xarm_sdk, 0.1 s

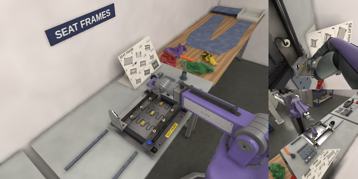R 664 -226 118, 7 -60 -79, 100 9 2, 0, tips 15 36 122, 16 62 122, 7 33 74, -8 28 68, -17 31 59. Base. Camera 166 605 999, 47 -56 -68, -79 -61 -4
arm.set_servo_cartesian([664.4, -226.1, 118.4, 178.8, 37.4, 94.3])
arm.set_gripper_position(0)
arm.move_thumb(15.1, 35.7, 121.8)
arm.move_index(16.0, 62.3, 122.3)
arm.move_middle(6.6, 32.8, 73.7)
arm.move_ring(-8.3, 28.2, 67.6)
arm.move_little(-17.0, 31.0, 59.1)
base.move(0.0, 0.0, 0.0)

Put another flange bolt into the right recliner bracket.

arm.set_servo_cartesian([659.8, -242.3, 107.9, 178.3, 38.8, 95.6])
arm.move_thumb(16.1, 43.4, 119.3)
arm.move_index(16.6, 56.6, 121.4)
arm.move_middle(6.5, 32.7, 73.5)
arm.move_ring(-8.5, 28.1, 66.3)
arm.move_little(-16.4, 31.2, 59.8)
base.move(-0.2, 0.0, 0.0)
